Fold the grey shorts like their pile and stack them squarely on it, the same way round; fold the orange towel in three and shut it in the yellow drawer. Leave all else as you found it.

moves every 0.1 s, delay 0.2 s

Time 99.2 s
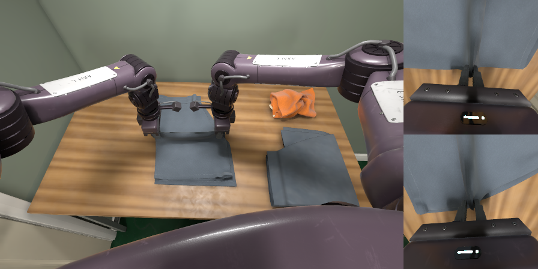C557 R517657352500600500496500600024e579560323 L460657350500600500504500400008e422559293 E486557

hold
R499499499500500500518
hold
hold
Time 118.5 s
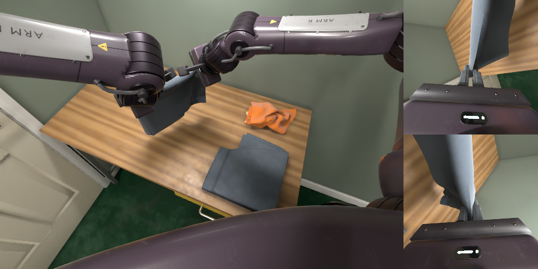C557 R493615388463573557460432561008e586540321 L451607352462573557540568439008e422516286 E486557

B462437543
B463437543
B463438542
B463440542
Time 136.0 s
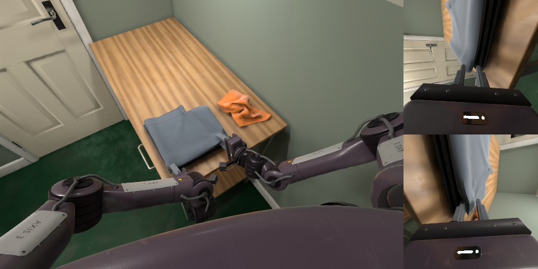C557 R519675359451544575476410537026e599584303 L475675326451543575523590464024e438604274 E486557

R506494488 L503497493
R505495490 L502496494
R504495492 L502496495
R503494493500500500503 L501496497500500500503
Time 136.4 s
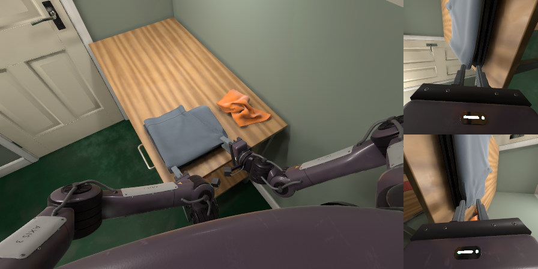C557 R522672354451544575476410537026e602582301 L476674323450543575523590464024e438606272 E486557

R502493494496502500500 L500496498498500499500e493497502
R501491496493503501505 L499495498496500497505
R501488497492503501500 L499492498495501496500
R501486496492504501500 L500489498495501497500
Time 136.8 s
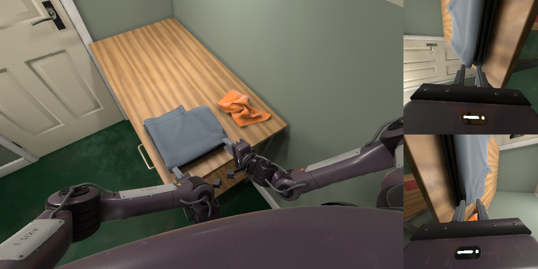C557 R524670351452546575477411540029e605580300 L477673321451544575524590463024e436606271 E486557

R501484496492504501500 L500486498495500497503
R501481496491503501505 L500485498495500497505
R501479496491504501500 L500483498495500497500e486502493
R501477497492504501500 L500481499496500497503e486501492
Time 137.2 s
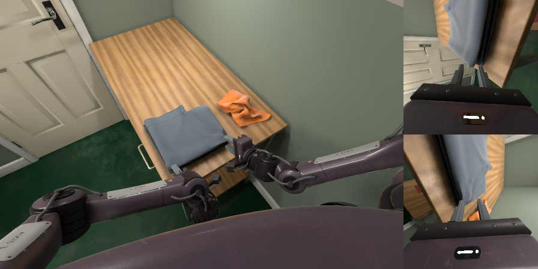C557 R525664350455554571481417552031e611573297 L478668321454553571528585455032e430607269 E486557

R500476497492503500500 L500480498496500496500
R500475497491503500504 L500479498495500497503
R500474497491504501500 L500478498495500497500
R501475497492504501500 L500479498496500497500
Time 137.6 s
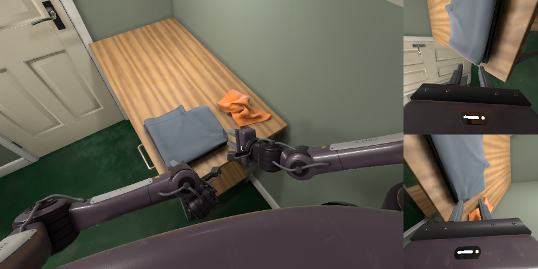C557 R526654349459563566485424563036e616565293 L478660321457560567533580449037e425609264 E486557

R501484498495502500500 L499487499
hold
hold
hold
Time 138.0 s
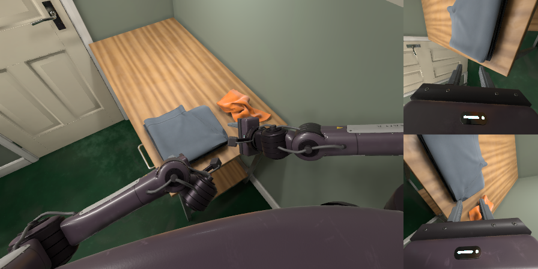C557 R526645348461569561489431572040e620559290 L478652321459566563536575444040e424613257 E486557

hold
hold
R499500497
hold
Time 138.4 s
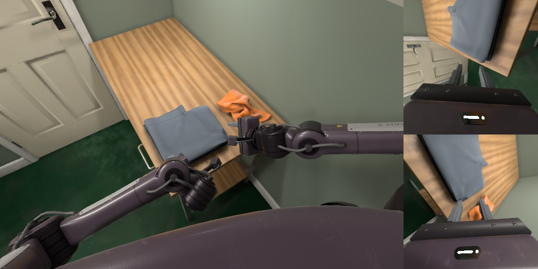C557 R526645348461570560489432572040e620559289 L478652321459566563536575445040e424613257 E486557

hold
R499499499
hold
hold
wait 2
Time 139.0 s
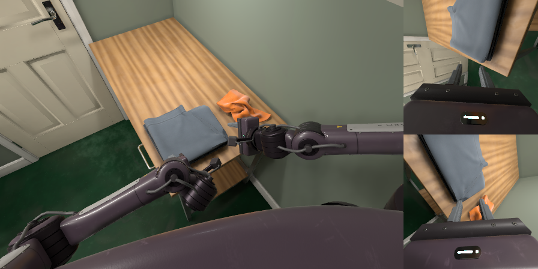C557 R526645348461570560489432572040e620559290 L478652321459566563536575445040e424613257 E486557

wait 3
R502499502498506503500
R505500505496512505503
R505500506495514505500
R505500506495514505500
R506500507495514506500
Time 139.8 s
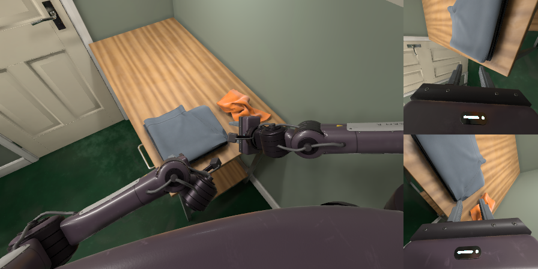C557 R527645350464570561498434575040e620559290 L478652321459566563536575445040e424613257 E486557

R507500507495514506504e495498507
R507500506495514505500
R506500506495514505500
R506500506495514505500
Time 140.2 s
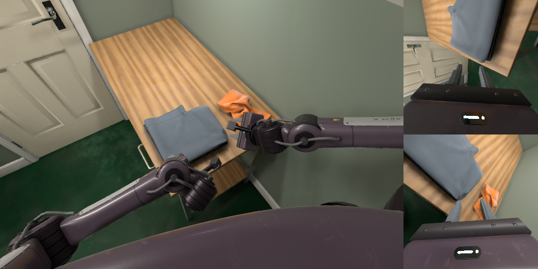C557 R530646353471572563521441578044e619559292 L478652321459566563536575445040e424613257 E486557

R507500506495514505500
R507501506495514506500
R506501506495514506503
R506501506495514505500
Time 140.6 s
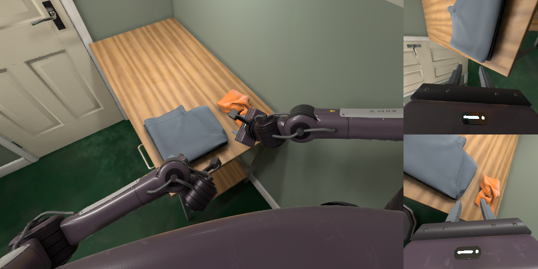C557 R533646356479575562542450576044e617559294 L478652321459566563536575445040e424613257 E486557

R507501506495514505504
R507501506495514505500
R507501506495514505500
R507501506495514506500
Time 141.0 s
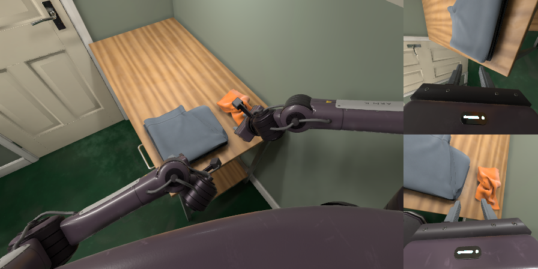C557 R537647360485579560562460568048e616560296 L478652321459566563536575445040e424613257 E486557

R507501506495514506500
R507501506495514505500
R507501506495514505503
R507502506497514504500
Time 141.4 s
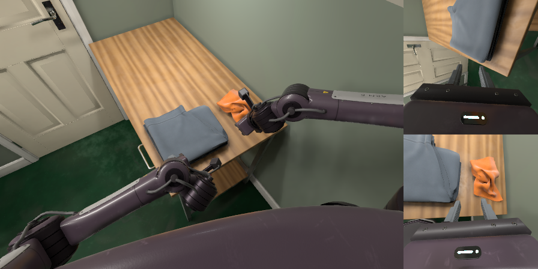C557 R540648363491582556578471555048e614561298 L478652321459566563536575445040e424613257 E486557

R507501507499514503500
R508501507500514503500e494499508
R508502508500514503503e494500508
R509502508500514503503
